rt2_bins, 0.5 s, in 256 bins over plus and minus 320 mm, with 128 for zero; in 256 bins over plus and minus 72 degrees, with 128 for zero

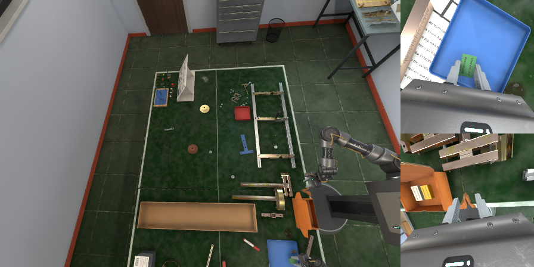R 421 -185 123, 21 23 -95, 3 -97 -23, 36. L 589 347 43, 45 9 -89, 20 -98 0, 32. Base. Camera 1119 -72 1584, 9 -37 -93, -99 0 -10

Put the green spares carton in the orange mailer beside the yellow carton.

0 128 128 128 128 128 128 171 128 128 135 128 129 128 188 128 128 128
